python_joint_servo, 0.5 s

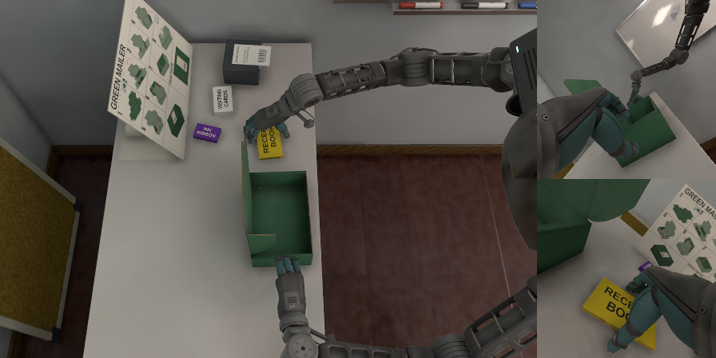R joints 40 34 -34 85 35 -69 19, 664 -261 794, 0 0 -100, 99 12 0, 95, tips 15 -9 124, 21 100 126, 4 102 125, -12 103 122. L joints 40 28 -19 68 108 -81 -78, 609 175 873, 9 -63 -77, -7 77 -64, 49, tips 15 -15 124, 21 -79 125, 4 -79 125, -13 -80 122. Torso joints 246. Base. Camera 662 544 2147, 0 -44 -90, -100 0 0
right.servo_j([0.701, 0.591, -0.589, 1.489, 0.616, -1.208, 0.338])
right.gripper.move(0.095)
right.move_thumb(0.015, -0.009, 0.124)
right.move_index(0.021, 0.100, 0.126)
right.move_middle(0.004, 0.102, 0.125)
right.move_ring(-0.012, 0.103, 0.122)
left.servo_j([0.692, 0.488, -0.324, 1.179, 1.889, -1.421, -1.358])
left.gripper.move(0.049)
left.move_thumb(0.015, -0.015, 0.124)
left.move_index(0.021, -0.079, 0.125)
left.move_middle(0.004, -0.079, 0.125)
left.move_ring(-0.013, -0.080, 0.122)
torso.move(0.246)
base.move(0.000, 0.000, 0.000)

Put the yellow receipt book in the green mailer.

right.servo_j([0.704, 0.589, -0.590, 1.488, 0.617, -1.215, 0.338])
right.gripper.move(0.077)
right.move_thumb(0.015, 0.004, 0.125)
right.move_index(0.021, 0.100, 0.125)
right.move_middle(0.004, 0.092, 0.126)
right.move_ring(-0.012, 0.094, 0.122)
left.gripper.move(0.050)
left.move_index(0.021, -0.080, 0.125)
left.move_ring(-0.013, -0.081, 0.122)
